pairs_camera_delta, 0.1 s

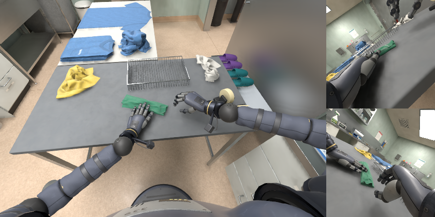R 76 -6 653, -49 24 84, -64 -76 -15, 26, tips 15 26 124, 21 67 125, 4 67 125, -13 68 122, -28 69 109. L -98 82 730, 13 19 97, -14 97 -17, 30, tips 55 -104 75, 27 -144 97, 4 -154 102, -18 -145 98, -40 -123 86. Base. Head -6 54. Camera 1438, 0 -58 -81

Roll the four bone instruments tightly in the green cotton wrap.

R: position x=+0 y=+0 z=+0 grip=+1 thumb thumb_x=+0 thumb_y=+0 thumb_z=+0 index index_x=+0 index_y=+0 index_z=+0 middle middle_x=+0 middle_y=+1 middle_z=+1 ring ring_x=+0 ring_y=+0 ring_z=+0 little little_x=+0 little_y=+0 little_z=+0 | L: position x=+0 y=+0 z=+1 rotation rx=-0.4 ry=+0.0 rz=+0.0 grip=-2 thumb thumb_x=+0 thumb_y=+0 thumb_z=+0 index index_x=+0 index_y=-1 index_z=-2 middle middle_x=-1 middle_y=+2 middle_z=+2 ring ring_x=+0 ring_y=-2 ring_z=-3 little little_x=+0 little_y=+0 little_z=+0 | base forward=+0 left=+0 turn_left=+0.0 | head pan=-0.2 tilt=+0.0
